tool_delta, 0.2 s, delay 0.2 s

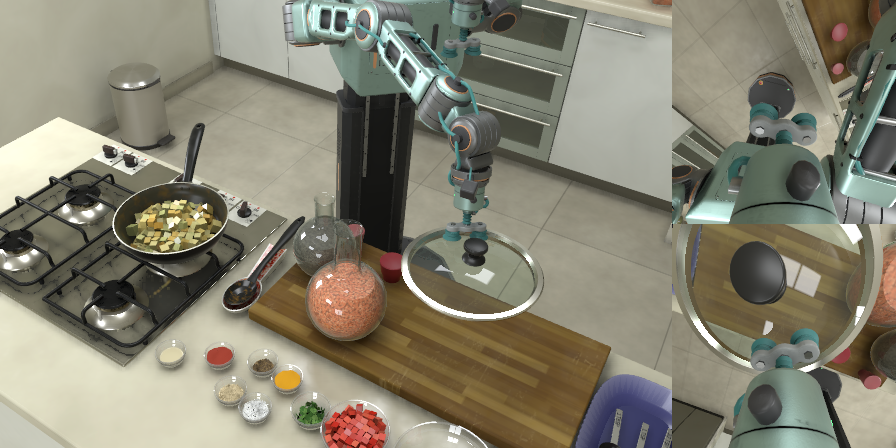R 240 783 910, 1 96 -29, -100 0 -4, 0. L 245 566 1199, 0 100 0, -98 0 -21, 40. Camera 999, 1 64 77, 100 -1 0

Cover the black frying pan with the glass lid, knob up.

R512533405493500525500 L500500500
